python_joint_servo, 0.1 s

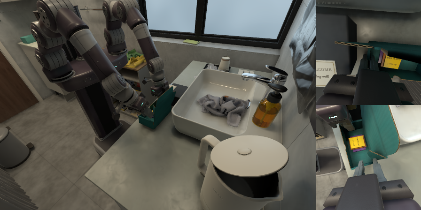R joints -3 45 8 92 49 34 -130, 541 -65 101, 16 43 -89, 98 0 17, 28. L joints -13 29 47 71 -4 25 17, 501 95 33, 14 0 -99, 1 -100 0, 10. Torso joints 695. Base. Camera 911 -390 559, -52 56 -64, 77 63 -7
right.servo_j([-0.061, 0.777, 0.138, 1.603, 0.855, 0.596, -2.267])
right.gripper.move(0.028)
left.servo_j([-0.224, 0.506, 0.816, 1.238, -0.070, 0.438, 0.295])
left.gripper.move(0.010)
torso.move(0.695)
base.move(0.000, 0.000, 0.000)

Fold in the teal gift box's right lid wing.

right.servo_j([-0.073, 0.796, 0.131, 1.577, 0.857, 0.604, -2.251])
right.gripper.move(0.024)
left.servo_j([-0.228, 0.506, 0.817, 1.238, -0.077, 0.437, 0.296])
left.gripper.move(0.008)
